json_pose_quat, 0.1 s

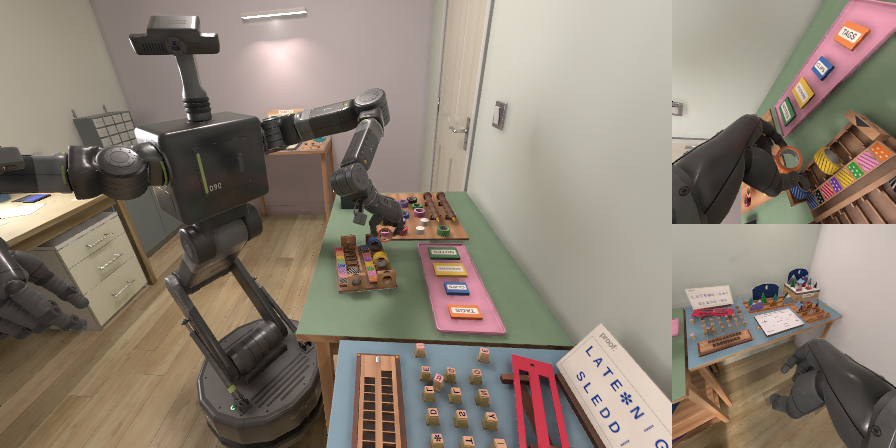R 379 -414 283, 12 45 -88, 97 -26 0, 21, tips 15 21 125, 15 71 125, 6 43 75, -10 40 66, -21 39 60. L 448 240 115, -28 28 -92, -76 -65 3, 24, tips 15 -19 124, 15 -72 125, 7 -45 62, -10 -43 56, -22 -42 51. Base. Camera 847 -412 547, -59 66 -46, 76 64 -6
{"right": {"position": [0.379, -0.414, 0.283], "rotation": [0.148, -0.770, -0.590, -0.191], "gripper": 0.021, "thumb": [0.015, 0.021, 0.125], "index": [0.015, 0.071, 0.125], "middle": [0.006, 0.043, 0.075], "ring": [-0.010, 0.040, 0.066], "little": [-0.021, 0.039, 0.060]}, "left": {"position": [0.448, 0.240, 0.115], "rotation": [0.069, -0.888, 0.412, 0.190], "gripper": 0.024, "thumb": [0.015, -0.019, 0.124], "index": [0.015, -0.072, 0.125], "middle": [0.007, -0.045, 0.062], "ring": [-0.010, -0.043, 0.056], "little": [-0.022, -0.042, 0.051]}, "base": [0.000, 0.000, 0.000]}

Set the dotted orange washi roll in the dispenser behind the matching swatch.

{"right": {"position": [0.379, -0.414, 0.284], "rotation": [0.149, -0.770, -0.590, -0.192], "thumb": [0.014, 0.022, 0.125], "index": [0.016, 0.071, 0.125]}, "left": {"position": [0.480, 0.192, 0.118], "rotation": [0.098, -0.885, 0.388, 0.237], "gripper": 0.009, "thumb": [0.016, -0.037, 0.121], "index": [0.017, -0.055, 0.122], "ring": [-0.010, -0.043, 0.055], "little": [-0.021, -0.041, 0.051]}}
